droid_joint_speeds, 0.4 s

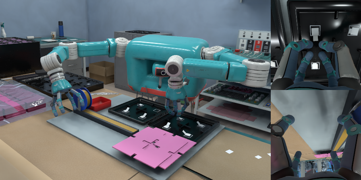R joints 84 53 -69 73 111 -69 -83, 603 -185 815, 8 49 -87, -45 80 40, 110, tips 0 -62 123, 62 0 123, 0 61 123, -61 0 123. L joints 82 60 -65 120 103 -96 23, 362 206 808, -21 4 -98, -56 81 16, 22, tips 0 18 123, 18 0 123, 0 -17 123, -18 0 123. Torso joints 274. Base. Camera 1293 535 1219, -82 -48 -31, -51 86 2

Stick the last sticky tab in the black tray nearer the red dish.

[-0.03, 0.06, 0.00, 0.13, -0.02, 0.04, 0.06, 0.13, 0.000, 0.000, 0.000, 0.000, 0.000, 0.000, 0.000, 0.000, 0.000, 0.000, 0.000, 0.000, 0.00, 0.00, 0.00, 0.00, 0.00, 0.00, 0.00, 0.83, 0.000, 0.000, 0.000, 0.000, 0.000, 0.000, 0.000, 0.000, 0.000, 0.000, 0.000, 0.000, 0.000, 0.000, 0.000, 0.000]
